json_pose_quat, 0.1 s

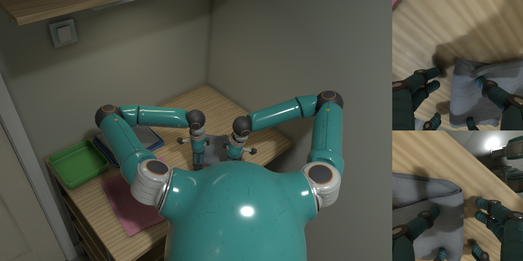R 392 -30 831, 11 10 -99, -98 16 -10, 55, tips 0 -37 145, 12 36 147, -12 35 146. L 413 81 830, 8 -14 -99, 98 -16 10, 56, tips 0 37 145, 12 -36 147, -12 -36 147. Base. Camera -494 146 1820, 74 -3 -67, 0 -100 4
{"right": {"position": [0.392, -0.030, 0.831], "rotation": [0.075, -0.646, 0.759, 0.000], "gripper": 0.055, "thumb": [0.000, -0.037, 0.145], "index": [0.012, 0.036, 0.147], "middle": [-0.012, 0.035, 0.146]}, "left": {"position": [0.413, 0.081, 0.830], "rotation": [0.079, 0.761, 0.644, -0.015], "gripper": 0.056, "thumb": [0.000, 0.037, 0.145], "index": [0.012, -0.036, 0.147], "middle": [-0.012, -0.036, 0.147]}, "base": [0.000, 0.000, 0.000]}

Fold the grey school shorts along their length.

{"right": {"position": [0.392, -0.030, 0.828], "gripper": 0.056, "middle": [-0.012, 0.036, 0.146]}, "left": {"position": [0.413, 0.081, 0.827], "index": [0.012, -0.036, 0.146], "middle": [-0.012, -0.037, 0.147]}}
